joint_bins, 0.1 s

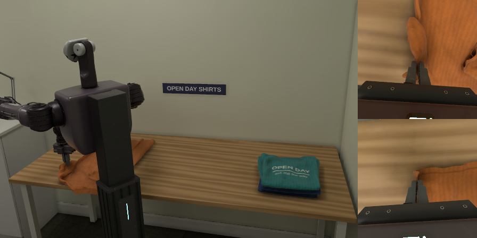R joints 66 29 -63 39 -70 -38 -38, 656 -360 47, 17 -24 -96, -81 -58 0, 2. L joints 90 18 -113 102 -68 -5 -64, 406 35 64, 1 0 -100, -84 -55 0, 5. Torso joints 724. Base. Camera -1416 656 938, 74 -58 -33, -63 -78 -5

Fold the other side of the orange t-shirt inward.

127 133 129 137 124 128 132 0 129 126 131 134 125 128 138 16 128 128 128 128
